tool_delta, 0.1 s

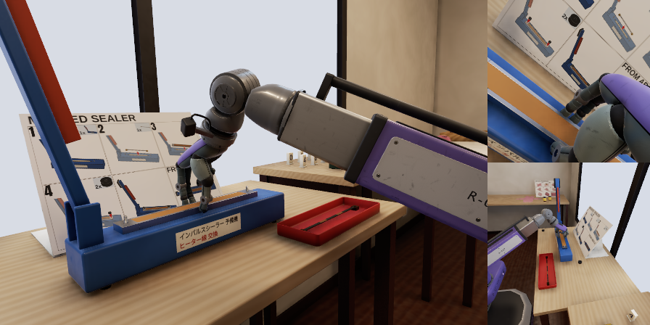R -99 155 584, 0 100 0, -70 0 72, 31, tips 15 24 122, 24 69 123, 6 70 122, -7 29 64, -17 31 57. Base. Camera 236, 0 13 99, 100 4 0

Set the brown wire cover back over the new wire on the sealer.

R500500500501499500485t502514497i499492499m500494498r500500499l501500502 B500500500
